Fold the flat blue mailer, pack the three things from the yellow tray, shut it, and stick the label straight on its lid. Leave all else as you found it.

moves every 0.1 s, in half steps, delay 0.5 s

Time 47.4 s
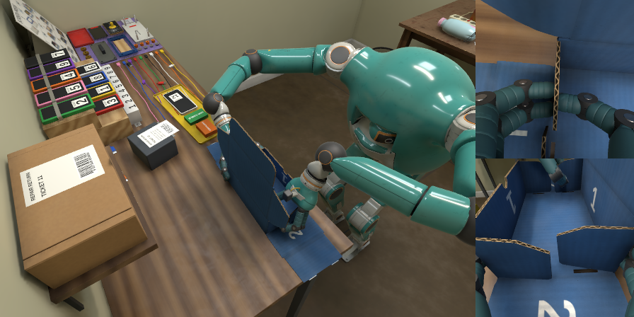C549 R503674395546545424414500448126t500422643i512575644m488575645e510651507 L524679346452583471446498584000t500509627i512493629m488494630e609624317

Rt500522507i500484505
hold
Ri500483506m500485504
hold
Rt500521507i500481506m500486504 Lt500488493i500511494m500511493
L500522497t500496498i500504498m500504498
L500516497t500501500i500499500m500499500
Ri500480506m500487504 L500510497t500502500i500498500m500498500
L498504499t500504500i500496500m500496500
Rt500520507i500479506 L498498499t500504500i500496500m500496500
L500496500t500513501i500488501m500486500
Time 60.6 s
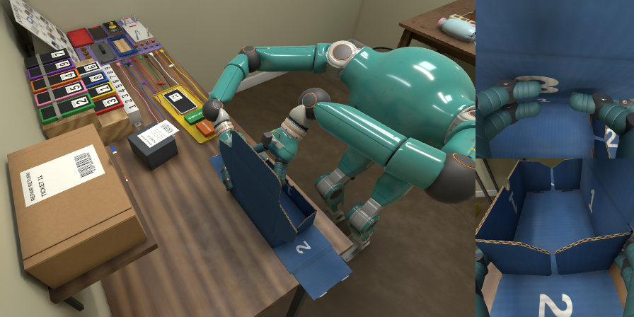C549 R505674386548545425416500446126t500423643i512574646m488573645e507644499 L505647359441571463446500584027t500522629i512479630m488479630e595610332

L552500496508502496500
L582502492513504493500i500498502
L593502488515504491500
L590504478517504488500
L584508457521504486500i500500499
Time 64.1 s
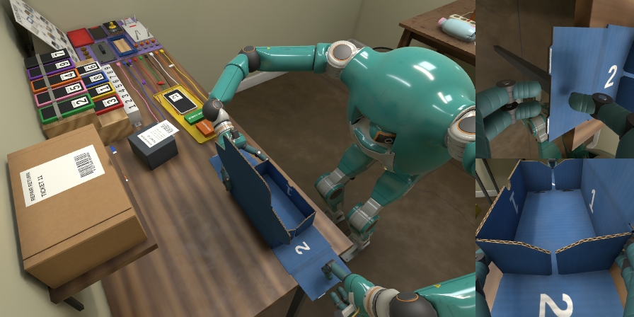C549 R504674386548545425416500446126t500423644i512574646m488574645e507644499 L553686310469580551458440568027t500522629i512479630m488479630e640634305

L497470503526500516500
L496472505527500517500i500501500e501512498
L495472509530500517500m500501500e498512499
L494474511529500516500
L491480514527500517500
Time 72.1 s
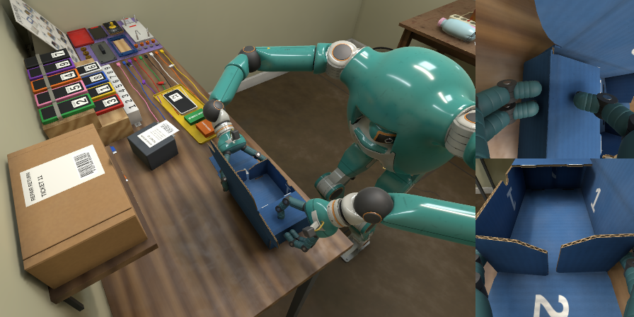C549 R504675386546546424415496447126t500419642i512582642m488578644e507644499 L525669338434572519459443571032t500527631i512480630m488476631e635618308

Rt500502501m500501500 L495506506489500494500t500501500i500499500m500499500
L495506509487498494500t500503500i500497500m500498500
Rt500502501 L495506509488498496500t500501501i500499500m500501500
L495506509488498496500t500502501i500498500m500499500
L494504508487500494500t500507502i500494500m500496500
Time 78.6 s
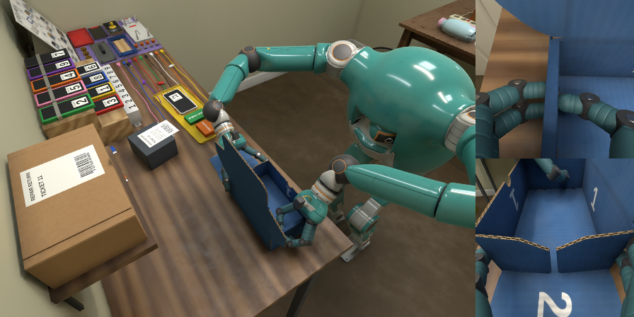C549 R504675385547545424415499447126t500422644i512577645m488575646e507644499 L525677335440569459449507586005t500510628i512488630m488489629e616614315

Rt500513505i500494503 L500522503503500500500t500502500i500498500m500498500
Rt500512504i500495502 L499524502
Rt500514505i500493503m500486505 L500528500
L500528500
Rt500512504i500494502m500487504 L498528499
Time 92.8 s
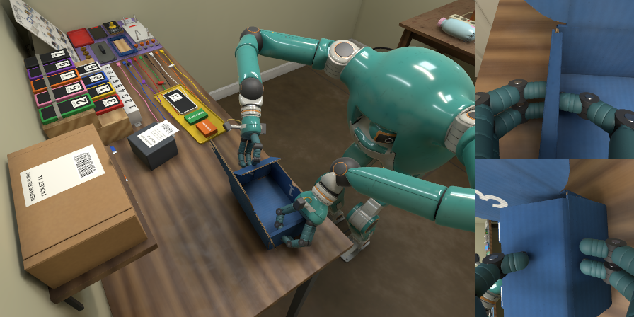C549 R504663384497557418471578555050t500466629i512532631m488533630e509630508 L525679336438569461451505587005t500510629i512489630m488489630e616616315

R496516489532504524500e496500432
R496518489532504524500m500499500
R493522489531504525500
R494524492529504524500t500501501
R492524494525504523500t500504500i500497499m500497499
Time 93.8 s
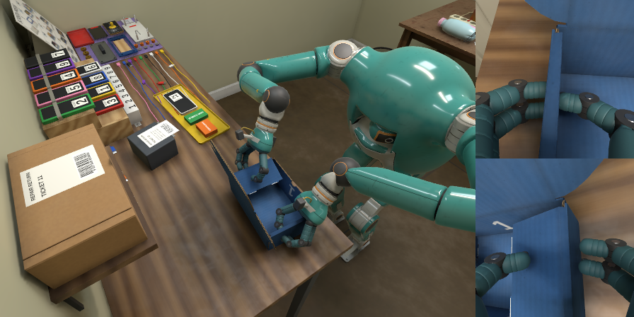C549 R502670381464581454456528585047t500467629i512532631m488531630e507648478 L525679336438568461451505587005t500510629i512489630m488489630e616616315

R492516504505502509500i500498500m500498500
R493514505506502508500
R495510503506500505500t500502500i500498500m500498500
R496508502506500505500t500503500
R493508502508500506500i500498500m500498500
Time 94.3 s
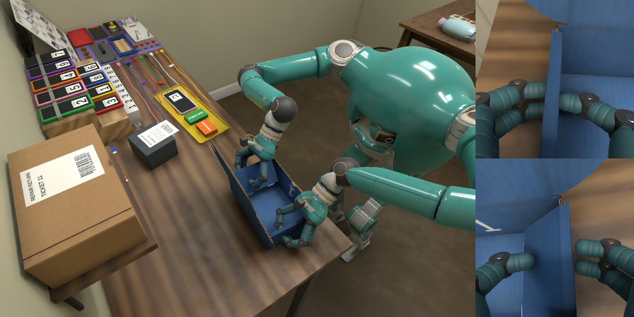C549 R501674381454580463455515588039t500471628i512527630m488527630e507647473 L525679336438568461451505587005t500510629i512489630m488489630e616616315

R493508502508500506500t500504500i500498500m500498500
R495508503508500506500t500504500i500497500m500497500e499490494
R495506503508500506500t500505499m500497500
R496502502504500511500t500505498i500496499m500496499
R497502500500500516500t500506498i500496499m500496499
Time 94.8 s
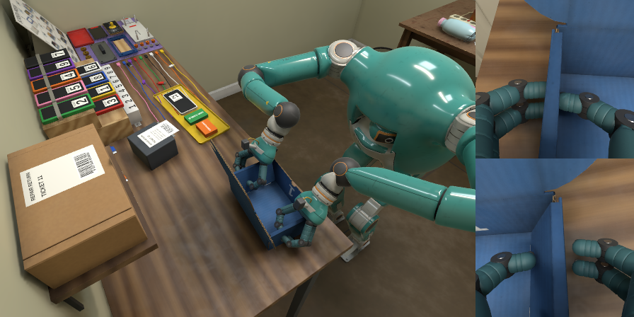C549 R499676383448579467455507589034t500473628i512525630m488525630e507647472 L525679336438568461451505587005t500510629i512489630m488489630e616616315

R497500500499500517500t500506498i500496499m500496499
R497500500500500518500t500506498i500496499m500496499
R498498499502498517500t500507498i500496499m500496499
R497500500500500513500t500507498i500496499m500496499
R496500502499500507500t500508497i500496499m500496499
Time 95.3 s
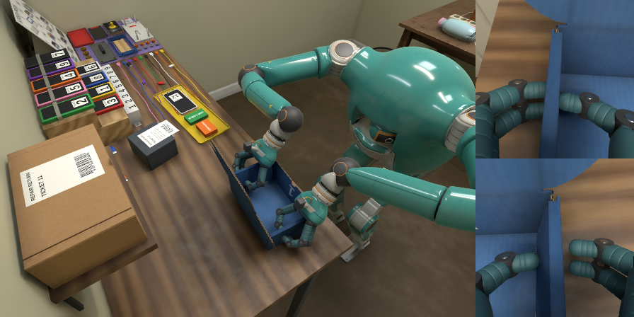C549 R498677383442576472454498589027t500477628i512521629m488521629e507646470 L525679336438568461451505587005t500510629i512489630m488489630e616616315

Rt500508497i500495499m500496499
R496500502t500509497i500494499m500496500
Rt500510496i500494498m500495499
Rt500511496i500493498m500494499
Rt500511495i500492497m500494498
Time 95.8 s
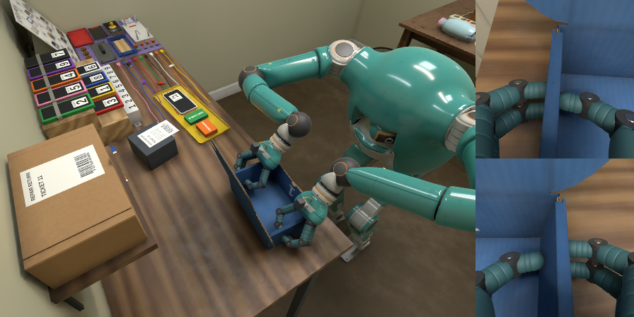C549 R498676383432567471455492589018t500481628i512516628m488515628e508646469 L525679336438568461451505587005t500511629i512489630m488489630e616616315

Rt500511495i500491497m500493498
Rt500510494i500491496m500493497
Rt500508496i500492497m500494498
Rt500507497i500492497m500494498
R501504498i500494498
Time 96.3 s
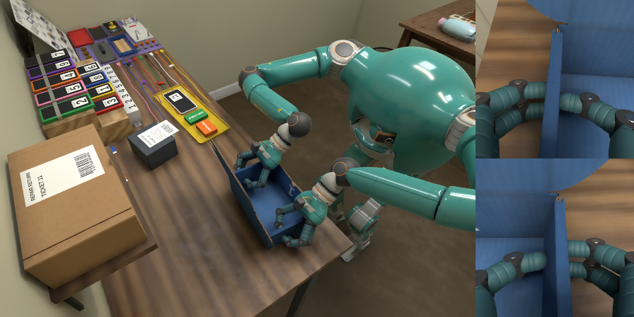C549 R498676383431567471454491589012t500484628i512514629m488513628e508646469 L525679336438568461451505587005t500511629i512489630m488489630e616616315

R501510498t500506498m500495499
R500514497500500500500t500504498i500495498m500496499e502518501
R500518497498500499500t500503498i500496498m500497499e503524503
R500520497497500497500t500501499i500498499m500498499e503522503
R501520498497500497500t500499500i500501500m500500499e501520508
R501522498t500498500i500502500m500501500
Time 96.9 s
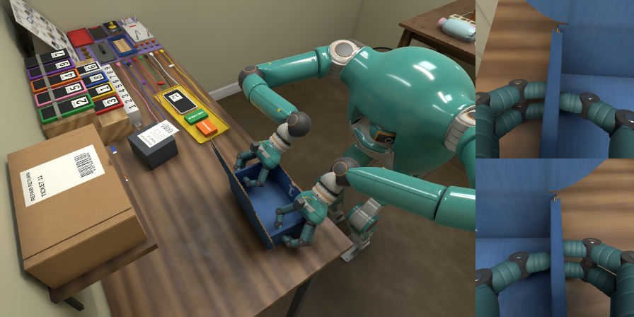C549 R498676384431567471455492589005t500489628i512511629m488510628e508646469 L525679336438568461451505587005t500511629i512489630m488489630e616616315

R500526497m500501500
R498528499
R498530499
R497530500
R497528500498500506500m500499499
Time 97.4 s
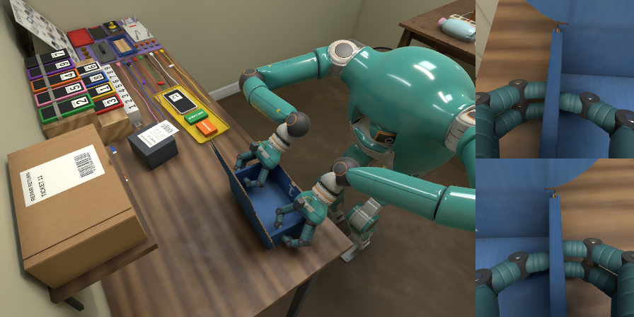C549 R498677384432567470455495589006t500488627i512512629m488511629e508650470 L525679336438568461451505587005t500511629i512489630m488489630e616616315

hold
Ri500499500
hold
hold
Lt500496498i500505497m500504497
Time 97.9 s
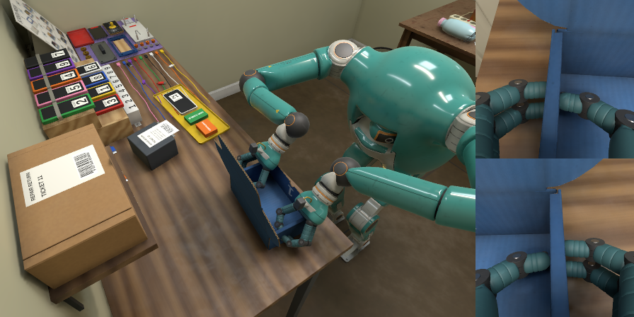C549 R499678383434569470454495589009t500487627i512514629m488513629e508651470 L525679336438568461451505587005t500511629i512489630m488489630e616616315

Rm500498499 Lt500499500i500501500m500501500
Ri500499500 Lt500501500i500499500m500499500
Lt500503500i500498500m500498500
Lt500503500i500498500m500498500
hold
Lm500499500
Rm500498499
Rm500497499
L498518496m500501500
L498520496
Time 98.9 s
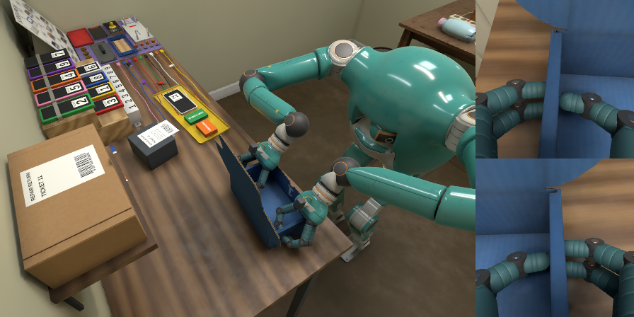C549 R499679383435570470455496589009t500487627i512514629m488513629e508651470 L525679336438568461451505587009t500513629i512487630m488487630e616616315

L498524496
Ri500498499
R496526499 L499524494
L499524494
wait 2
Lm500501499
Rm500498498 Li500500499
R496522499t500492501i500506500m500505499 L499518494t500507500i500493499m500494499
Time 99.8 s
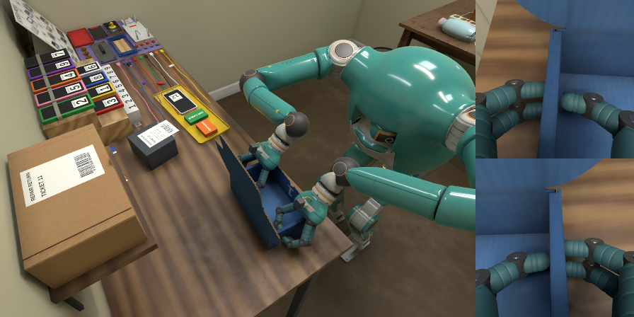C549 R499679384435570470455496589009t500487627i512513629m488512629e508651470 L525679336439569461451505587011t500514629i512486630m488486630e616616315

R496510499t500492502i500509501m500508500e502518504 L499508494t500508500i500492500m500491500
R496502499t500492502i500510501m500509501e503520503 L498500496i500494500
Ri500505501m500506502e504520501 Li500497501m500496501
Ri500501501m500503502
L500504497
R500496500 L501494498
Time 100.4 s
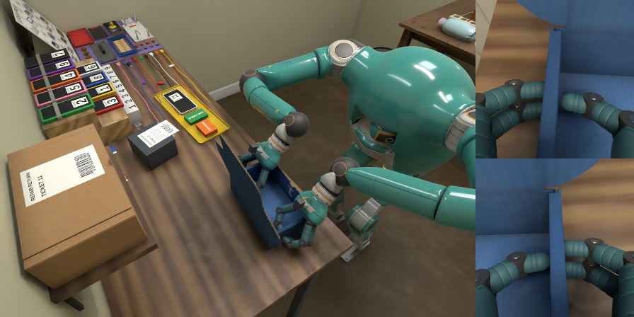C549 R499679383435570470455496589010t500486627i512514629m488513628e508651470 L525679336439569462451505587013t500515629i512485630m488486630e616616315

R505466504 L507464501e512476502
R512434507502496501500t500494500i500506500m500506500 L513432506t500506500i500494500m500494500e522462502
R518412510507490501500t500487503i500513503m500513503 L520412511503500500500t500513503i500487504m500487504e527454504
R520412514513482497500t500495500i500505500m500505500 L525410507508502494500t500505500i500495500m500495500e540452502
R517422524518476494500t500492503i500510505m500510505 L539414496512502489500t500502500
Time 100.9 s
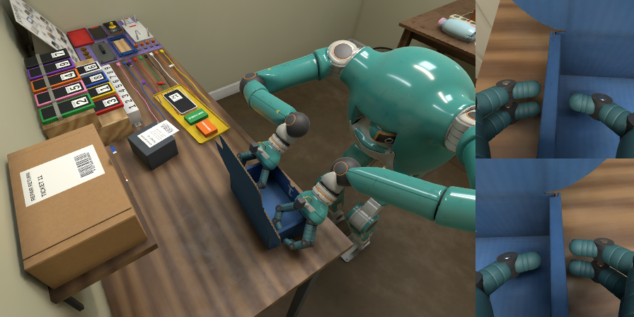C549 R498678383433568470455495589027t500478629i512522631m488521630e509653469 L525679336438568461451505587027t500522629i512479630m488478630e617616315

R515442533522472492500t500492508i500514514m500515514 L556424481516502487500i500502498m500502498
R511458537522472492500t500479514i500523514m500523514 L572434468520504485500
R508468540522472492500t500476512i500519509m500519509e494456542 L581444458522504482500
R509472543522472492500t500482507i500514503m500514503e495442553 L583450452522504482500
R507474545522472492500e499436558 L578456445522504482500
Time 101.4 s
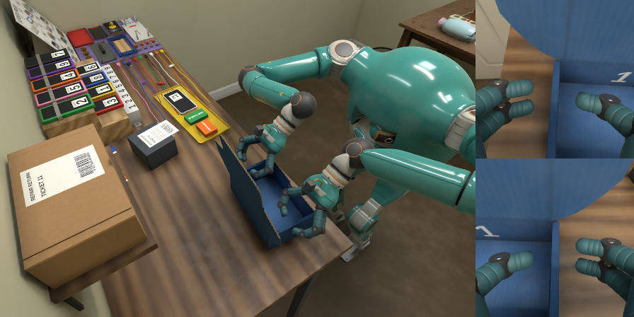C549 R502661385436569468448491585043t500469631i512530632m488530632e508644469 L529661337438569463451504587044t500531631i512470633m488470633e623606315

R507478545523472491500e504440555 L573470433522504479500e540508499
R506476546522472489500t500499499i500502500e506456546 L569480422522504479500e555510499
R505474545520472491500e507470536 L567488415522504482500
R502478542522472492500e506474533 L567490415521504484500
R493478541522472492500t500499500e509468533 L565490414521504481500
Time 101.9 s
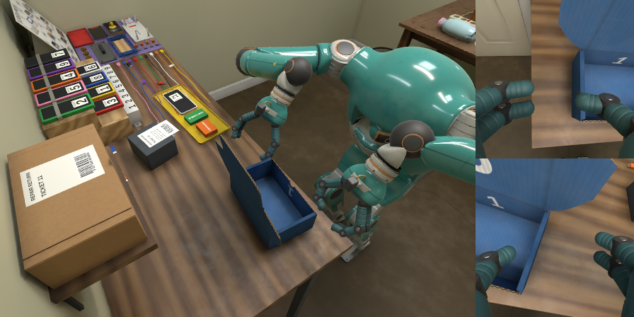C549 R505649396450580468427480565091t500445646i512553646m488553646e506631478 L548644329448582478454494589040t500529630i512472631m488472631e647603312

R480484540523470491500e507478529 L555492426518504484500
R463488539523470491500e507484523 L529496462
R450490539522470492500e508480522 L509500489
R443494539522470492500e506486512 L500502500500500497500
R438494538523470493500e506480505
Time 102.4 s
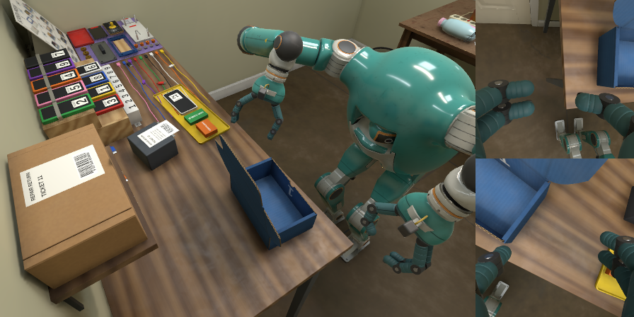C549 R507642408465590473411476539098t500442645i512557647m488557647e508619490 L568638309462592499456483588040t500529630i512472631m488472631e661606311

R438496535523470493500e506482502
R438494535521472494500e505478494
R440494536522472492500e506476489
R440494536522470492500e509470486
R440496536523468493500e508470478
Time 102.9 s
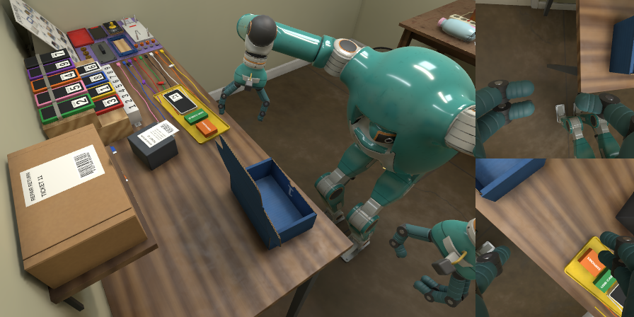C549 R497639419479596485402480507099t500441645i512557647m488557647e510614497 L576637299469595507456479587040t500529630i512472631m488472631e662607311

R438496535522470495500e507472472
R441496534522470495500e507472467
R450496529518474494500e507478469
R472496516510486498500
hold
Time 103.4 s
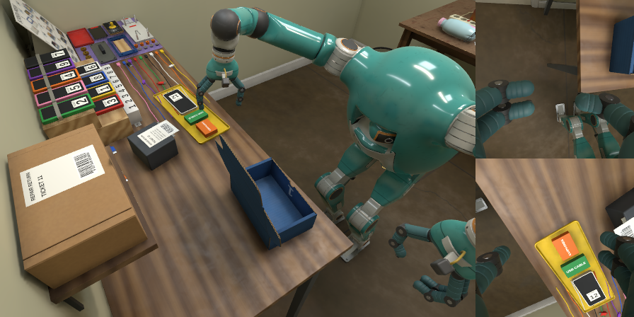C549 R483638428488599499403488480099t500441645i512557647m488557647e511608495 L575637299469595507456479587040t500529630i512472631m488472631e661607311

hold
hold
Lt500506504i500494504m500494504
Lt500528510i500472511m500472511
Lt500553506i500444507m500444507
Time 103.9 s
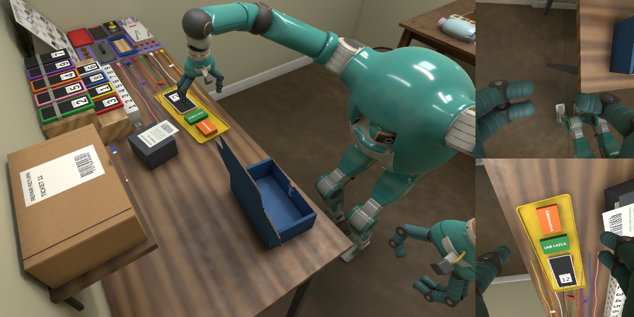C549 R468636437493599515411500455099t500441645i512557647m488557647e513602488 L575637299469595507456479587040t500529630i512472631m488472631e661607311

Lt500563494i500435495m500435495
Lt500549486m500453489
Li500477489
Li500490493m500490493
hold
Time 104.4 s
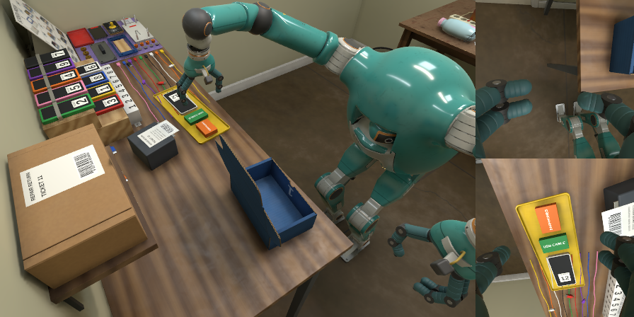C549 R468636437492599515411500455099t500441645i512557647m488557647e513602488 L575637299469595507456479587045t500532632i512469633m488469633e661607311

hold
Rt500495499i500505499m500505499 Li500499499
Rt500481496i500519496m500519496
Rt500469489i500534489m500530491
Rt500465484i500537485m500539484
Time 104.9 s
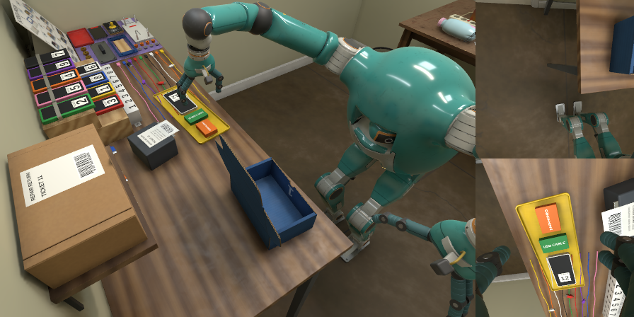C549 R468636437492599515411500455099t500441645i512557647m488557647e513602488 L575637299469595507456479587126t500601627i512401631m488401631e661607311

Rt500474485i500528486m500530485
Rt500486490i500516490
Rt500493494m500506495
hold
Ri500501499
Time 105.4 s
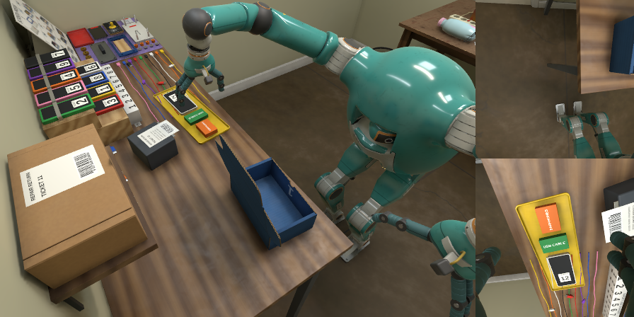C549 R468636437492599515411500455126t500425642i512573644m488573644e513602488 L575637299469595507456479587126t500602626i512398629m488398629e661607311

B507498495
B521495486
B535491477
B542489472
B540490474
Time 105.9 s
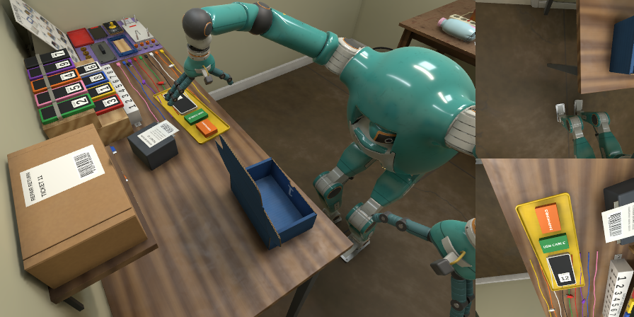C549 R468636437492599515411500455126t500399626i512602629m488602629e513602488 L575637299469595507456479587126t500602626i512398628m488398629e661607311

B528493481
B511497492
hold
hold
hold
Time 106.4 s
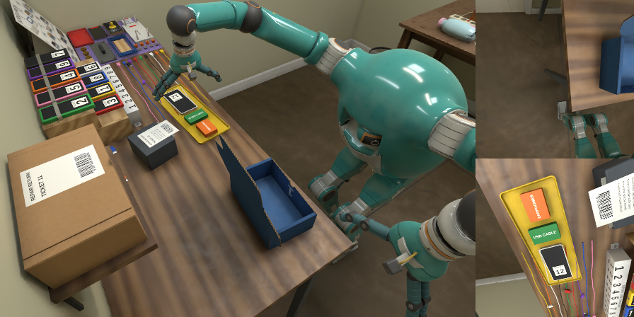C549 R455637443493599516408500460126t500398626i512603629m488602629e503602491 L554637299470595509461479590126t500602626i512398628m488398629e641607306

hold
hold
R502500501
hold
hold
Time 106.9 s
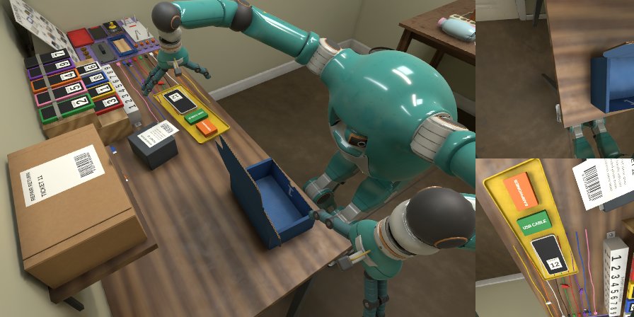C549 R449636448493599516407500463126t500398626i512603629m488602629e498602493 L543637300470595510464479591126t500602626i512398628m488398629e629607304

R498504506t500501501i500499501m500499501 Lt500499501i500501501m500501501
R492518532497494497500t500509508i500489506m500489506 Lt500491508i500511506m500511506
R484536561493486496500t500512510i500486508m500487508 Lt500488510i500513508m500513508
R478544575491484495500t500512510m500488508 Lt500488510i500513508m500513508
R478546578493484496500t500512510i500490507m500489508 Lt500488509i500512508m500512508
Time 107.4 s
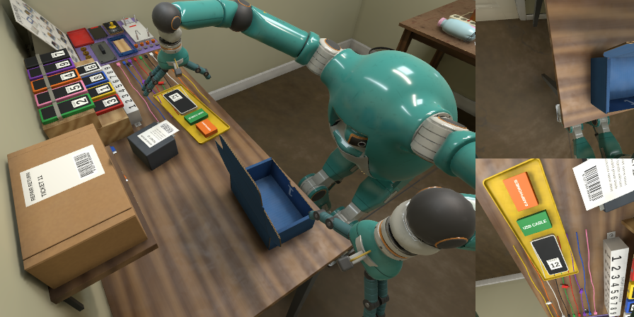C549 R448636448494599516407500463126t500398626i512603629m488602629e498602494 L542637300470595510464479591126t500602626i512398628m488398629e629607304

R479544576494486495500t500512508i500488508m500487509 Lt500488508i500512508m500512508
R479544576492486494500t500514509i500489508m500486509 Lt500488508i500511508m500511508
R477544576491484495500t500515505i500487507m500485506e515516548 Lt500489506i500511506m500511506
R477546576493484496500t500512503i500487504m500485503 Lt500490504i500512504m500512504
R479544576493484496500i500487502m500487501 Lt500491501i500513502m500513502
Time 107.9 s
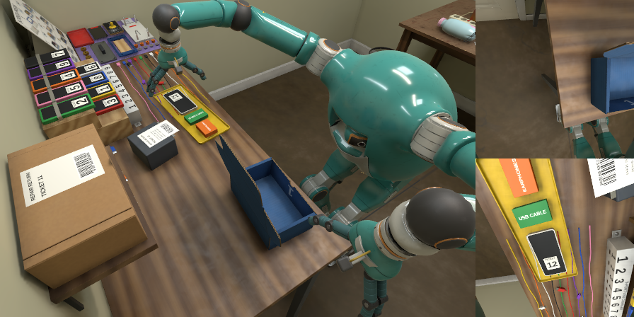C549 R445643458495599511410500456126t500408635i512590636m488591636e498606504 L542637300470595510464479591126t500592635i512409636m488410636e629607304

R480542572493486496500t500501500i500489501m500488500 Li500511501m500511501
R487526544i500488500m500488500 Lt500497500i500513500m500512500
Rt500502500i500488500m500488500 Lt500496500i500512500m500511500
R500500500t500510500i500488500m500495500 Lt500490500i500512500m500511500
Rt500512500i500495500m500495500 Lt500490500i500512500m500511500
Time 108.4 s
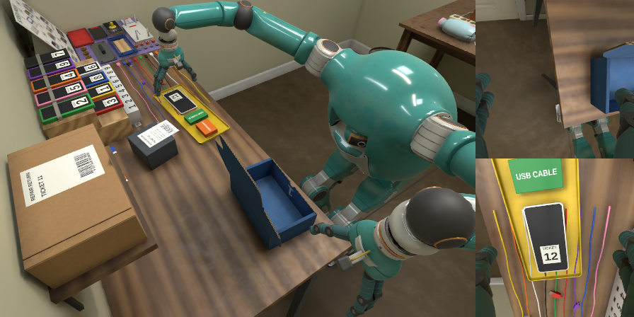C549 R439655479498600503418500443126t500428645i512574646m488571646e501612518 L542637300470595510464479591126t500575645i512425646m488426646e629607304

Rt500511500i500496500m500498500 Lt500490500i500512500m500511500
Rt500509500 Lt500492500i500512500m500511500
R500500500500498500500t500504501i500492500m500493500 Lt500492500i500512500m500512500
R502500501t500499500i500499500m500499500 L502498501t500491500i500512500m500512500
Rt500501500i500499500m500499500 Lt500490500i500512500m500512500
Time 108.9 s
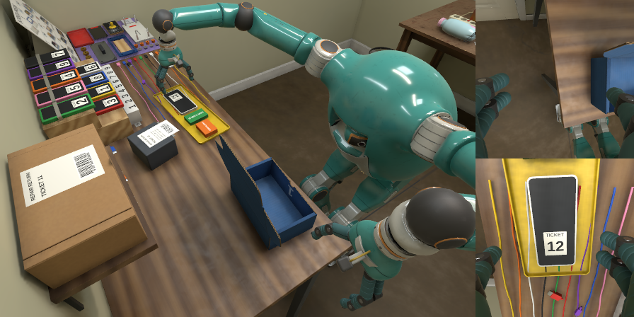C549 R436661488500600500421500438105t500433646i512556647m488554647e503614522 L542637300470595510464479591105t500566646i512444646m488444647e629607304

Rt500503499i500503500m500503500 Lt500490500i500512500m500512500
Rm500502500 Lt500490500i500505500m500505500
Lt500490500i500505500m500505500
Lt500489500m500504500
Lt500488500
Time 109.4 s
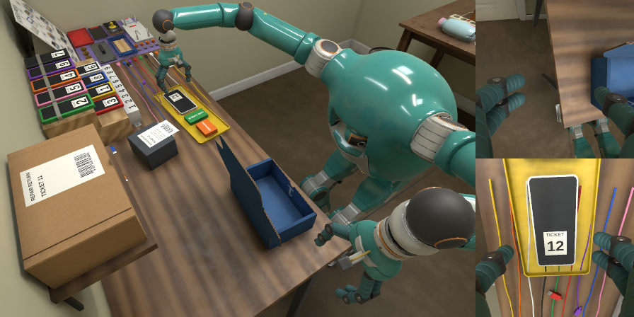C549 R436661489500600500422500438087t500445646i512549647m488549646e503614522 L542637300470595510464479591074t500552646i512461646m488460647e629607304

Lt500496499i500504499m500505499
Lt500486496i500512497m500512497
R501514498 Lt500498500i500501500m500502500
R503542497 Lt500489498i500506499m500506499
R503562497500502500500 Lt500503502i500494502m500494502
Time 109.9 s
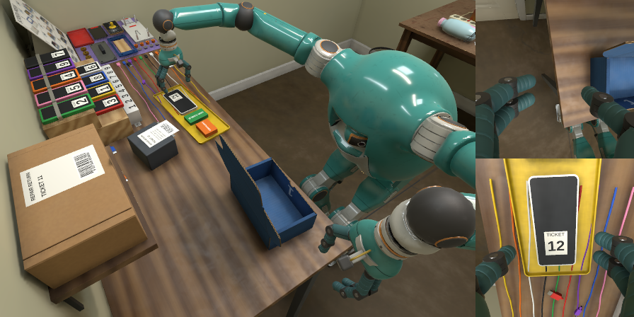C549 R436661489500600500422500438087t500448645i512551647m488551647e503614522 L542637300470595510464479591049t500537646i512472647m488471647e629607304

R503562497 Lt500502501m500495501
R501556498
R501548498
R500534500 Li500499500
R500518500
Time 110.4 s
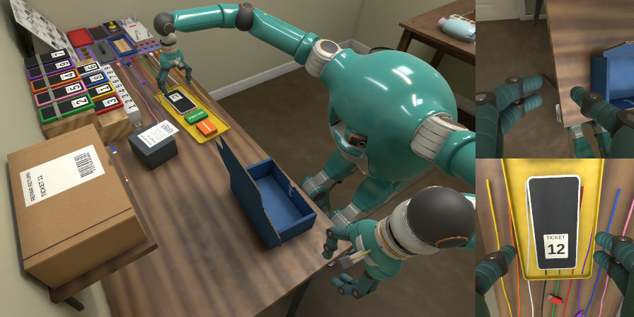C549 R437665488500600500422500437087t500448645i512552647m488551647e503616523 L542637300470595510464479591030t500526644i512478646m488478646e629607304

hold
hold
Rt500505500i500495500m500495500
hold
R500502500m500495500
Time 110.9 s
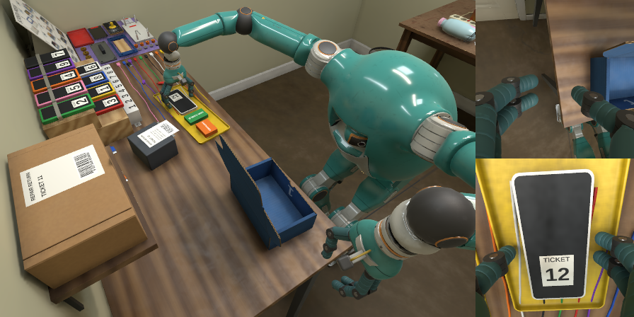C549 R437679488500600500421500438087t500448645i512552647m488551647e503620525 L542637300470595510464479591036t500527645i512474647m488474647e629607304

Ri500495500m500495500
Rt500503500i500494500m500495500
Rt500499500m500495500
Rt500497500i500495500m500495500
Ri500495500m500495500
Ri500495500m500495500
Ri500495500m500495500
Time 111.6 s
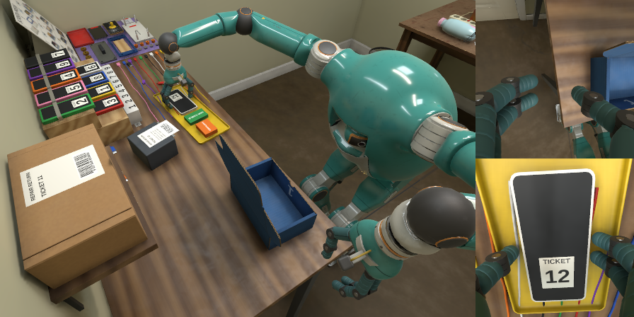C549 R437679488499600500421499438079t500451645i512547646m488547646e503620525 L542637300470595510464479591037t500527645i512474647m488474647e629607304

Ri500495500m500495500
Ri500495500m500495500
Ri500495500m500495500
Ri500495500m500495500
Ri500495500m500495500
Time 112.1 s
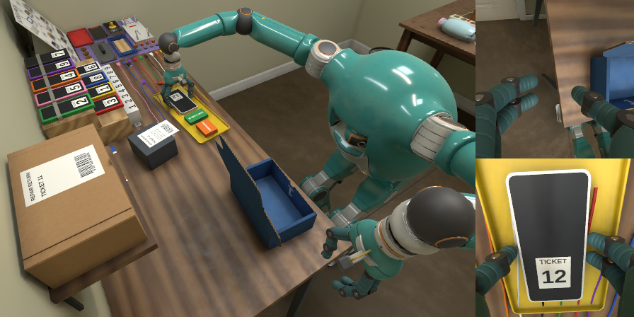C549 R437680488499600500421499438076t500449645i512542646m488542646e503620525 L542637300470595510464479591037t500527645i512474647m488474647e629607304

Ri500499500m500495500
Rt500511500i500495500
Rt500521499i500489499m500490499
Rt500528497i500483497m500484497
Ri500482497m500482497
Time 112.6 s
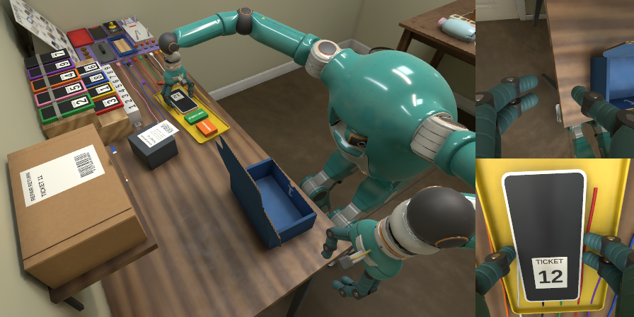C549 R437679488499600499421499438073t500448645i512538646m488538646e503620525 L542637300470595510464479591037t500527645i512474647m488474647e629607304

Rt500525497i500480496m500481496
hold
hold
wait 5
R502476501e498484493
R503448500e502478494
